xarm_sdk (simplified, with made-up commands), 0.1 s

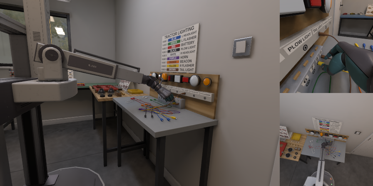R 827 121 838, 62 12 -78, 19 -98 0, 1, tips 15 34 122, 17 67 123, 7 33 71, -7 29 65, -17 30 57. Base. Camera 334 -853 1074, 23 96 -17, 97 -23 2
arm.set_servo_cartesian([826.7, 121.2, 838.1, 179.9, -39.2, 11.2])
arm.set_gripper_position(6)
arm.move_thumb(14.6, 34.1, 121.6)
arm.move_index(16.6, 66.7, 122.9)
arm.move_middle(7.3, 32.8, 71.5)
arm.move_ring(-7.1, 28.9, 65.2)
arm.move_little(-17.3, 30.5, 57.1)
base.move(0.0, 0.0, 0.0)

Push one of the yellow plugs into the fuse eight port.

arm.set_servo_cartesian([802.7, 105.1, 875.0, 179.7, -38.7, 6.3])
arm.set_gripper_position(62)
arm.move_thumb(15.3, 28.3, 121.7)
arm.move_index(15.7, 66.6, 122.5)
arm.move_middle(6.3, 34.7, 81.0)
arm.move_ring(-8.1, 30.2, 71.1)
arm.move_little(-17.3, 31.5, 64.1)
